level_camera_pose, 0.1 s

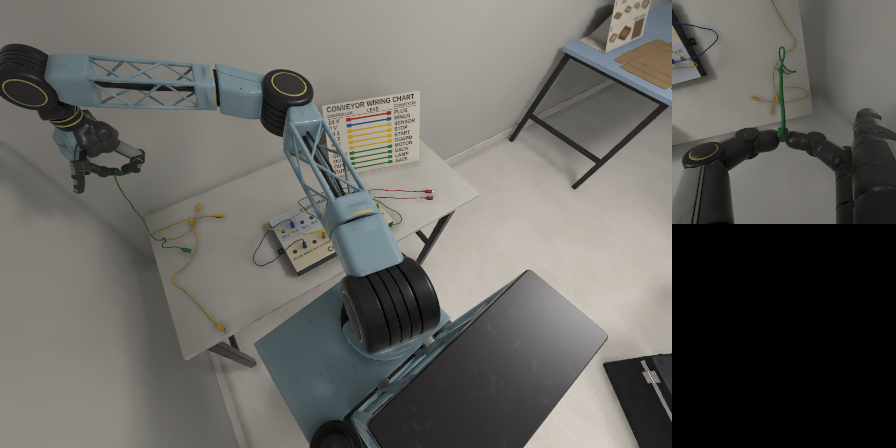R -570 569 520, -7 99 9, -97 -4 -25, 6, tips 0 -18 156, 30 102 174, 0 12 160, -30 95 176. Base. Head -37 58. Camera 973, 0 85 53, 100 0 0
R357642380493599509403496475006t500500500i500500500m500500500r500500500 B500500500 E500500

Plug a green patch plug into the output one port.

R360625383497600503401497486000t500511494i500505497m500479487
